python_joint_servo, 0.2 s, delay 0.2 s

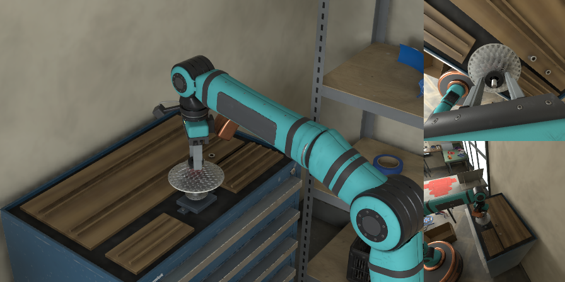R joints 31 9 76 0 96 123, 644 -343 131, 0 0 -100, 44 -90 -1, 46. Camera 216 1048 1073, 23 -82 -52, -96 -26 -1
arm.servo_j([0.533, 0.149, 1.326, 0.002, 1.668, 2.155])
arm.gripper.move(0.046)

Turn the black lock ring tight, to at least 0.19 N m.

arm.servo_j([0.530, 0.148, 1.328, -0.003, 1.663, 1.144])
